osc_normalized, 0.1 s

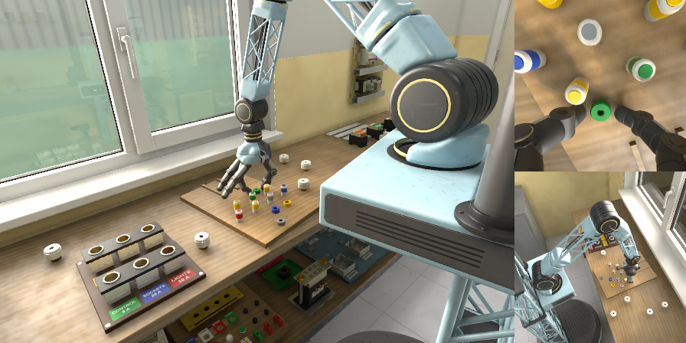R 597 -87 39, 0 0 -100, 47 88 0, 34, tips 0 -30 175, 30 125 157, 0 28 178, -30 124 157. Camera -50 644 544, 60 -69 -41, -77 -64 -5

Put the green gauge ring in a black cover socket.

[0.002, 0.000, -0.004, 0.000, 0.000, 0.000, 0.54, 0.000, 0.000, 0.000, 0.000, 0.000, 0.000, 0.000, -0.001, 0.006, 0.000, 0.000, 0.000]
